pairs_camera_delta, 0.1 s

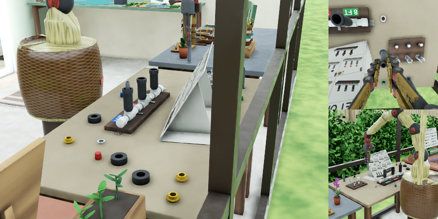R 112 -303 1731, 2 92 39, 34 -37 86, 15. Base. Camera 633, -1 -92 -38

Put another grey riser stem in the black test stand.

position x=-44 y=+3 z=-27 rotation rx=-0.2 ry=-0.2 rz=+0.5 grip=-5 | base forward=+0 left=+0 turn_left=+0.0
